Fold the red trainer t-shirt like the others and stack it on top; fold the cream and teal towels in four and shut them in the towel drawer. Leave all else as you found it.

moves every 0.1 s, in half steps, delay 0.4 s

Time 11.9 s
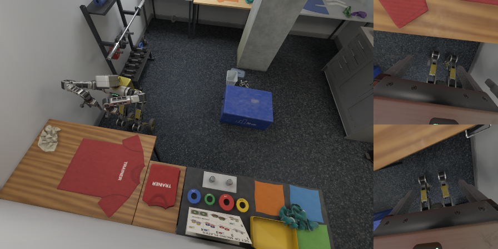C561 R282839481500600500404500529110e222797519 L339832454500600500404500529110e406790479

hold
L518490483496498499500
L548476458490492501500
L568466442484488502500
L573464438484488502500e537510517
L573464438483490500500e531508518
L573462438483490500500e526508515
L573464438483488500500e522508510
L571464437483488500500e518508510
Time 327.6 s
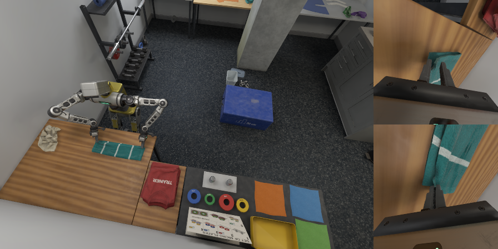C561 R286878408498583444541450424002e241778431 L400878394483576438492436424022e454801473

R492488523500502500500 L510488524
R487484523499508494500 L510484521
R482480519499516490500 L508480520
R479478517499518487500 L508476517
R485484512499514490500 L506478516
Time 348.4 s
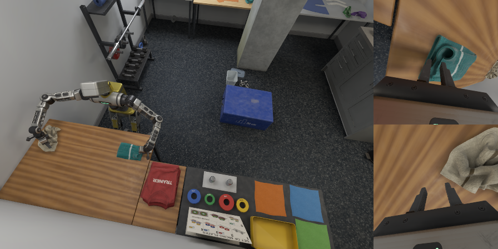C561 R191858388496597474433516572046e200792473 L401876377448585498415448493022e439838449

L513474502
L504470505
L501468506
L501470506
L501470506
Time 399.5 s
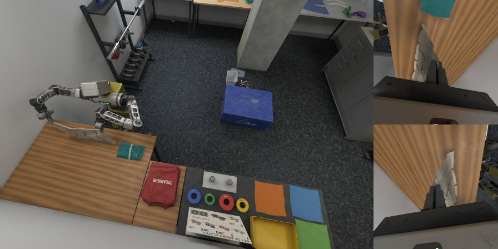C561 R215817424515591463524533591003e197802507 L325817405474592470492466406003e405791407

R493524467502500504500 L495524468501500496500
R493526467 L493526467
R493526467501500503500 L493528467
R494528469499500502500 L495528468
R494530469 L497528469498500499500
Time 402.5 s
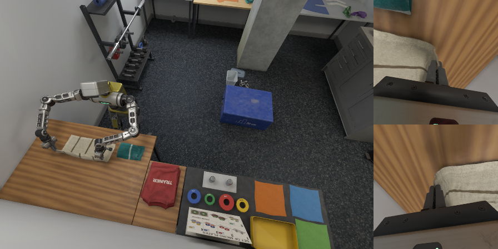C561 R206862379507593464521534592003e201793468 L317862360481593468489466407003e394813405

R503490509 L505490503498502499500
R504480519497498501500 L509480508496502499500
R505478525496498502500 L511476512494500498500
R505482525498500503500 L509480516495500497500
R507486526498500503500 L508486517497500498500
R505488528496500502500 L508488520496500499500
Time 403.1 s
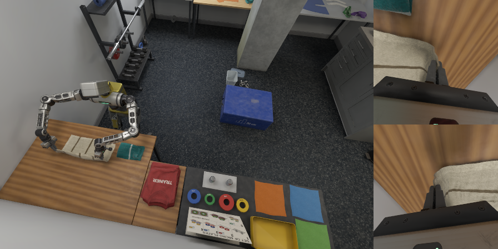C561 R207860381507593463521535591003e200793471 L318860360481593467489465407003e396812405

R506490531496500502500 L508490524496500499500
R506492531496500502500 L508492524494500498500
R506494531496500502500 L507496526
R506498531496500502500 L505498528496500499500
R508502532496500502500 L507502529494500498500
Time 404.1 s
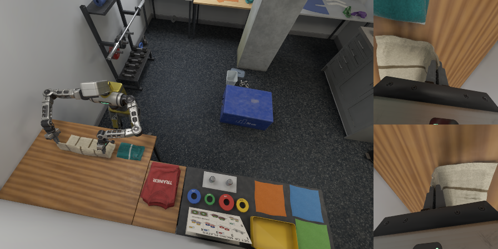C561 R210856397502589455519544588003e196797492 L322856373484589458488456411003e402811406

R506520531493502503500 L506520531493500500500
R504520529493500503500 L505520525491500499500
R504520527492500502500 L504522522491500499500
R505522525492500502500 L504522522493500500500
R506524523493500503500 L504522522493498500500
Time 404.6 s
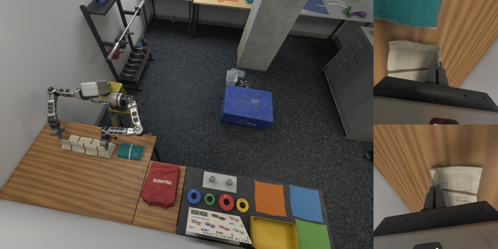C561 R212861406499586450519550585003e196802503 L324861382484586452489450414003e405814408

R505524525493500503500 L506524523493498500500
R503524524493500503500 L504524522493500500500
R503522524493502503500 L505524521493500500500
R506524523493502503500 L504524522493500500500
R504526522492500502500e505496521 L504526522493500500500e498514503
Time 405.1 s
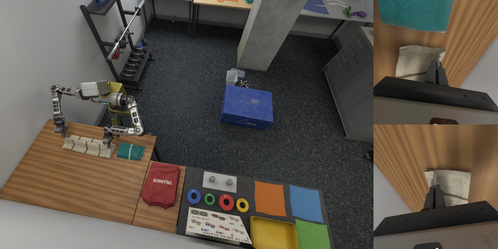C561 R214866413498583445518555582003e197805511 L325866388484583446490445417003e405818409

R504528522493500500500e505492518 L503528521493500503500e498514503
R503528524494500501500e505494518 L504528519493498503500
R504526522493500503500e507502519 L504528522494498501500
R505526521494500501500 L503526521493500500500
R504516512496500499500 L502516511
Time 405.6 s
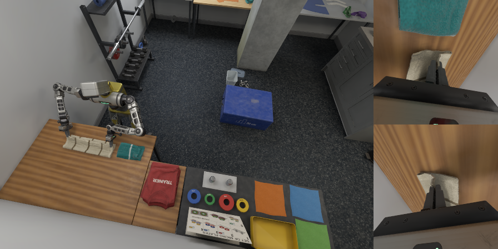C561 R215874420496579439518561577003e199806519 L326874394484579441490439421003e405823410

hold
hold
L500500500
hold
hold
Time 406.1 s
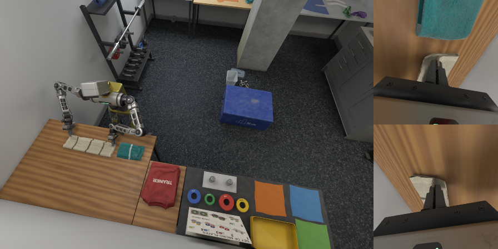C561 R216879424495576436517564575003e200806522 L327879398484576437491436424003e404827411

R499502504 L501500506
R502502508499502502500 L501500510
R502502511 L501500513
R501500510 L501500513
hold
L501502503
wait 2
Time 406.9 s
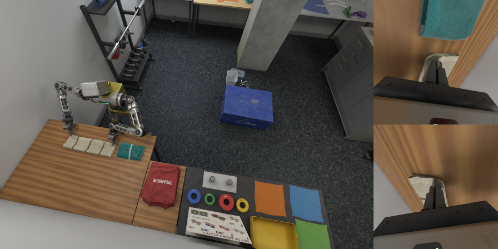C561 R216879425494576436518564575003e201806524 L327879400484576437491436424003e404828411

R500494500500500500519 L501492498502498501519
R503490499 L501486498
R503492502 L502488501
R501494506 L501494506
R500494514503500499500 L502494518501500498500
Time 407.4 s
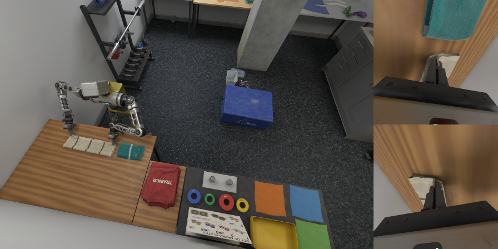C561 R216879426494576436518564575003e201806524 L327879401484576437491436424003e404828411

R500492524504500501500 L505492532504500498500
R502492530504500501500 L509490537506500499500
R503490528506500499500 L509490537e494490494
R501482520508500498500 L507484526507502500500e493470488
R497476512511500498500 L504476515511502498500
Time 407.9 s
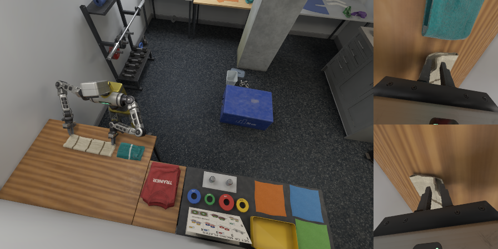C561 R217877428494577437518563576022e203806528 L328877404484577439491437423022e403828411

R497474508511498498500 L502472511514500497500
R499472509511498498500 L502472511514500497500
R497472508511500498500 L502472511511500498500
R498474506511500498500 L503474509511500498500
R499484504508498498500 L501484506
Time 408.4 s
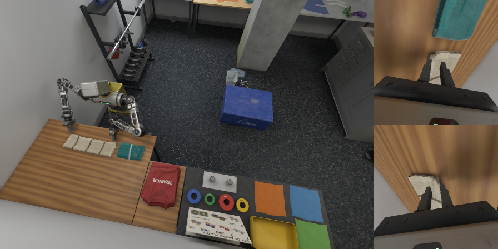C561 R217873434495581442518558579022e205803532 L330873410484581443490442419022e403824409

hold
hold
hold
R516492470504490505508 L523490487503502499506
R532482442509478511516 L548478472504504501512
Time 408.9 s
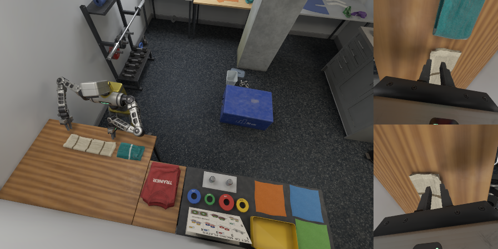C561 R216866436497586450518550585022e205802532 L330866413486587452489450414022e403820408

R541480429513472513500 L558474464503504502500
R540480430513472513508 L557474469503504502506
R541482436513472513500 L555474472504504501500
R547484440513472513500 L553474471504504501500
R556486446511470512500 L550478476
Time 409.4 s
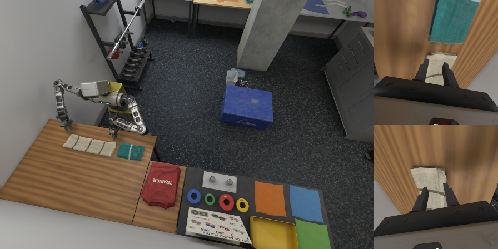C561 R222864425498589455503545589038e199802517 L338862408484587454488452413034e416815413

R565490454509470511500 L547480481503502499500
R571492463508470510500 L546480485
R576494467507470512500 L546482485502502501500
R579496469507468512500 L545482487502504501500
R579496469508468510500 L544482489
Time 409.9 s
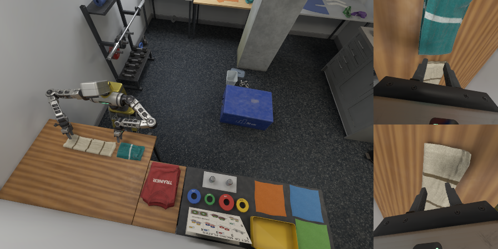C561 R236860410498594465473534590046e196802489 L352856402482589458485455412040e434808426

R577496468509470511500e541468407 L542482487502502501500
R577496468508470513500 L544482489503502499500
R578496470507470512500 L544484489
R580500474508470510500 L541484489500504500500
R581504477509468508500 L538486490502504501500
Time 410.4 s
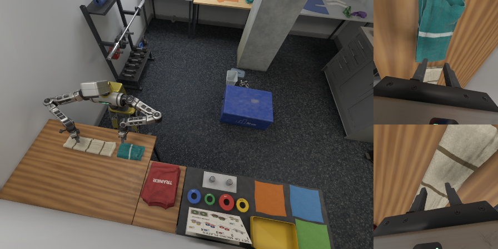C561 R255858402498596471448524582046e201801468 L363851398481589459483456412040e443805437

R584510482510468507500 L537488491502504501500
R585514485510470507500 L533490493502504501500
R585514488510470507500 L531490494503504502500
R586514490509468508500 L531492494503504502500
R586516490509468508500 L531492494502506501500
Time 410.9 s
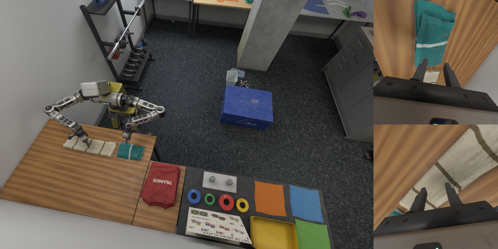C561 R277858395496597478424511564046e216796445 L375847395480590461481458411040e449802449

R586516490508468506500 L532490495502506501500
R584516489508468506500 L532490495502504501500
R580520489510468507500 L529492496502504501500
R573524491509472508500 L525494495502504501500
R562532494505482503500 L521496495502502501500
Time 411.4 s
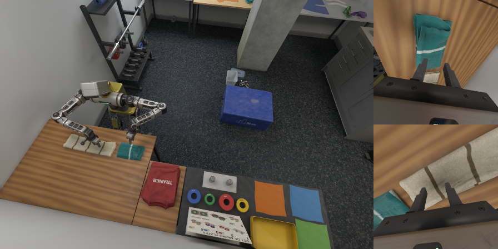C561 R300863391494599486408500540046e236798430 L383844394476590464477459412040e452801458

R551540493 L519496496
R541546494 L514498497
R534544496 L511500498
R520530499
hold
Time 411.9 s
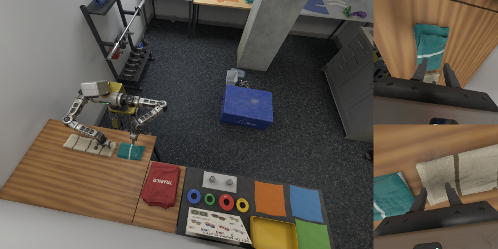C561 R320870389491599491402493517046e258802422 L390843392474591466475460412040e453800463

L500500500
hold
R501500498
R503508499
R503518502
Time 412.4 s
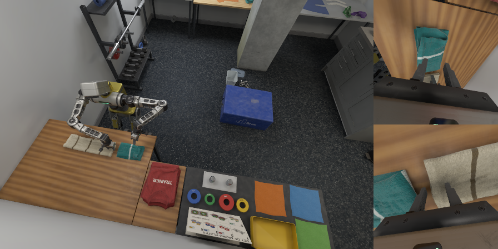C561 R326877388492599491402493517046e266807422 L392842392474591466475460412040e453800465

R503522502
R503518502
R502512501
hold
hold
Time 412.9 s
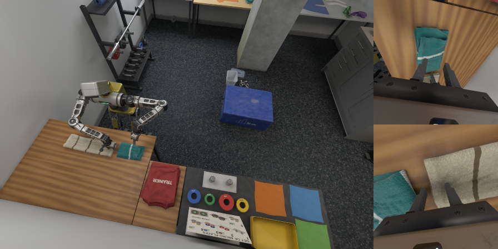C561 R326880389492599491402493518046e267809422 L392842392475591466475460412040e453800465

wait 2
R500504500
R500506500
R500506500
R498506499
R498506499
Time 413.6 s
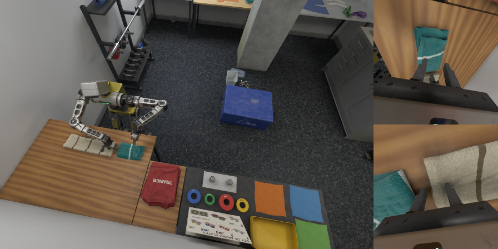C561 R327882389492599491402493518046e267810422 L392842392474591466475460412040e453800465

R498506499
hold
R500504500
hold
R498504499500498500496
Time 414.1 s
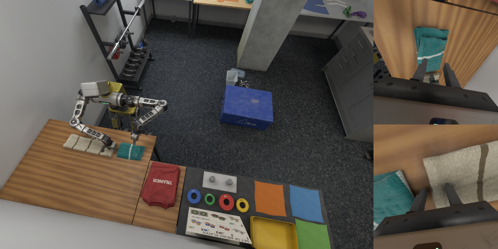C561 R326883389492599491402493518046e267811422 L392842392474591466475460412040e453800465

R497506501
R494504501500500500493
R494504501
R496506499500500500495
R494506501
R494506501500500500496
R493506500
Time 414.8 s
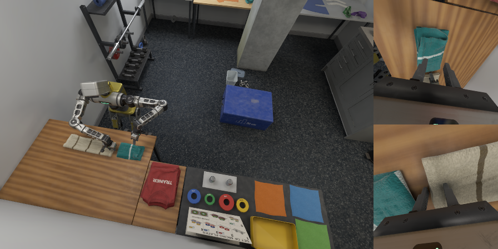C561 R326884389491599491402493517037e267811422 L392842392474591466475460412040e453800465

R493506500500500500495
R493506500
R493506500500500500495
R493506500
R493506500501500498496
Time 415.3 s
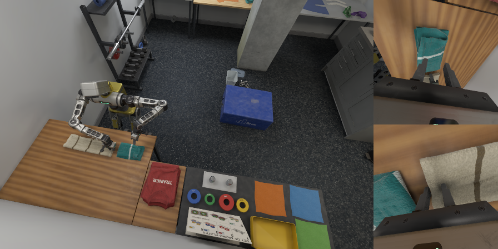C561 R325884389491599491402493517028e266811422 L392842392474591466475460412040e453800465

R493506500
R494506501500500500495
R494506501
R493506500500500500493
R492506502
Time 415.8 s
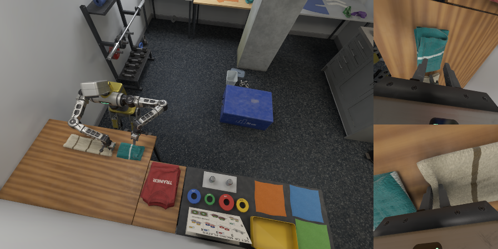C561 R323884389491599491402493517015e264810422 L392842392474591466475460412040e453800465

R492506502500500500494
R493506500500502500494
R493506500500502500495
hold
hold
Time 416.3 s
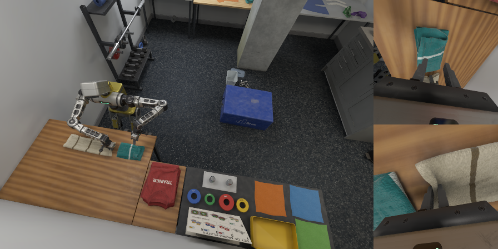C561 R323884389492599491402493517011e263810422 L392842392474591466475460412040e453800465

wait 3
R500502500
R497502501
R497502501
R497498501
R496486502
R493472503
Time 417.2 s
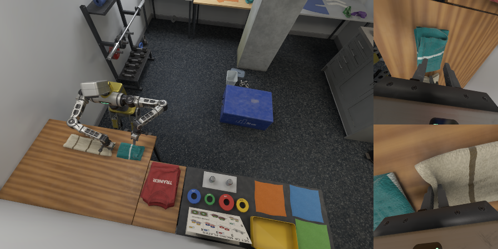C561 R322883389491599491402493517011e263810422 L392842392474591466475460412040e453800465

R491466503502498501500
R488464504
R485464504
R481462504
R478462504
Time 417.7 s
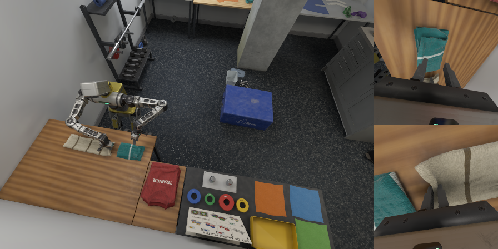C561 R321879390491599491402493517011e261808422 L392842392474591466475460412040e453800465

R479462505
R478462504
R478462504
R472464505
R467466507
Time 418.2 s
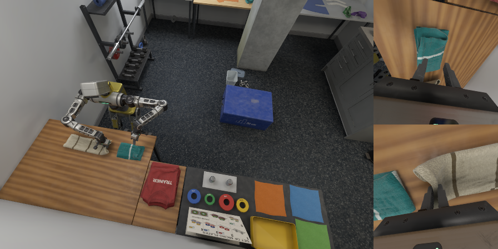C561 R315868391491599491402493516011e254801423 L392842392474591466475460412040e453800465

R464466507
R464466507
R464466507
R467468507
R479480503
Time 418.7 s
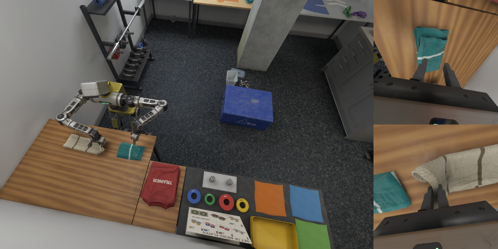C561 R308859393491599491402493516011e248797425 L392842392474591466475460412040e453800465

hold
hold
hold
R500500500
hold
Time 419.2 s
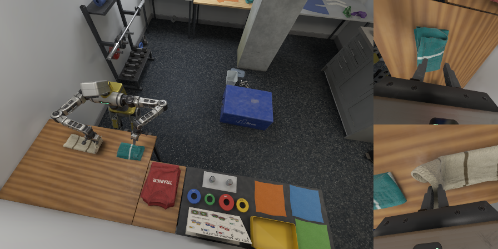C561 R300852394491599491402493516011e240793428 L392842392474591466475460412040e453800465

hold
hold
hold
R483492503498502496500
R467482507498502492500
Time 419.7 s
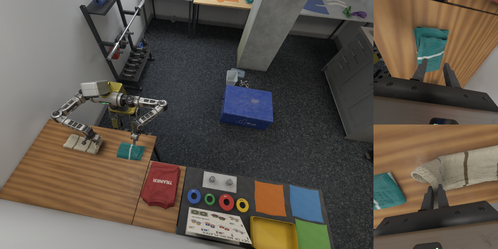C561 R301852394491599491402493516011e240792428 L392842392474591466475460412040e453800465

R458478508499502490500
R458478508498500492500
R458478508498500492500
R458478508498502492500
R458480508498502492500
R456482509498502492500
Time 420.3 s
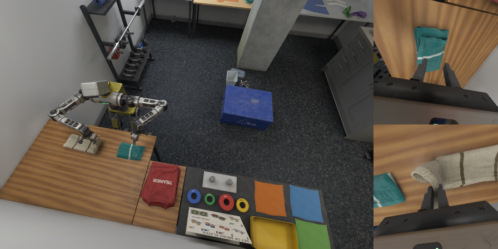C561 R294848395497599490402498518011e230792434 L392842392474591466475460412040e453800465

R451486508499502490500
R447490510499502490500
R442496511499502490500
R442496511499502490500
R442498511498502489500
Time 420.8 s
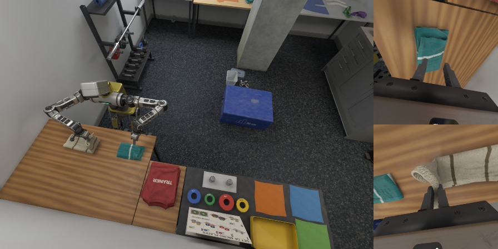C561 R283843397504599488402506519011e220792442 L392842392474591466475460412040e453800465

R444502511498502489500
R447506510499504490500
R451510508499504490500e473508551
R453514509499502490500e478508548
R453516509498502492500e479508549
